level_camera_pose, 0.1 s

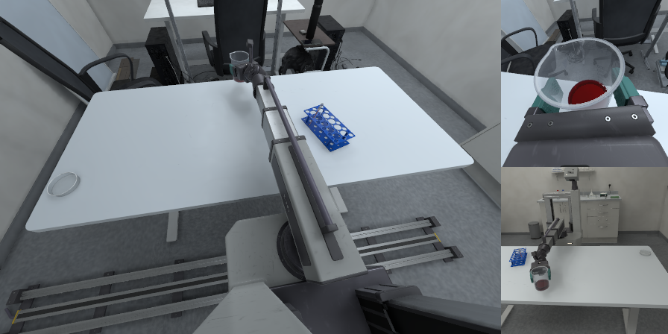R -49 439 836, -44 24 87, 89 -1 45, 81. Base. Camera 1292, 0 85 52, 100 0 0
R488610459456524587589499545081 B500500500

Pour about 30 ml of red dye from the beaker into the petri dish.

R488603459456525586589499545074
